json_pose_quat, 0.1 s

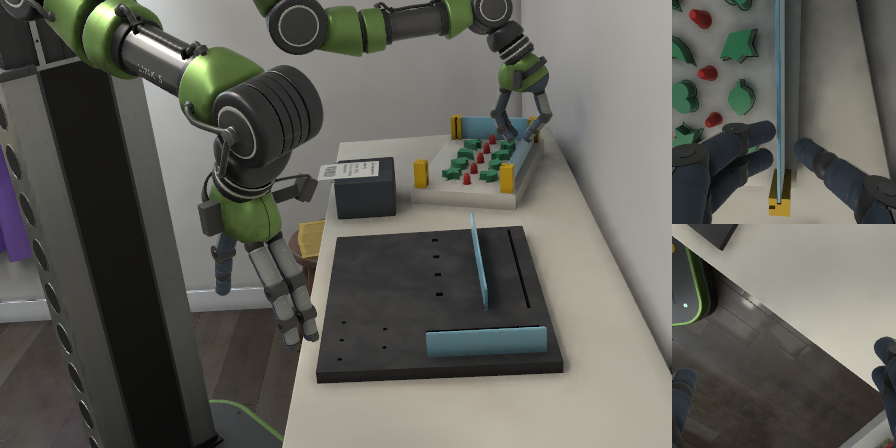R 665 -123 214, 0 0 -100, 100 0 0, 126, tips 0 -75 146, 12 74 147, -12 74 147. L 365 656 113, -8 0 -100, 92 39 -8, 13, tips 0 16 145, 12 -15 146, -12 -15 146. Base. Camera 1334 -499 656, -73 53 -42, 63 77 -11
{"right": {"position": [0.665, -0.123, 0.214], "rotation": [0.001, -0.707, -0.707, 0.002], "gripper": 0.126, "thumb": [0.000, -0.075, 0.146], "index": [0.012, 0.074, 0.147], "middle": [-0.012, 0.074, 0.147]}, "left": {"position": [0.365, 0.656, 0.113], "rotation": [0.034, -0.550, -0.834, 0.023], "gripper": 0.013, "thumb": [0.000, 0.016, 0.145], "index": [0.012, -0.015, 0.146], "middle": [-0.012, -0.015, 0.146]}, "base": [0.000, 0.000, 0.000]}

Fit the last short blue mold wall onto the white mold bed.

{"right": {"position": [0.665, -0.124, 0.214]}, "left": {"position": [0.411, 0.591, 0.113], "rotation": [0.059, -0.613, -0.788, -0.003], "gripper": 0.014, "middle": [-0.012, -0.016, 0.146]}}
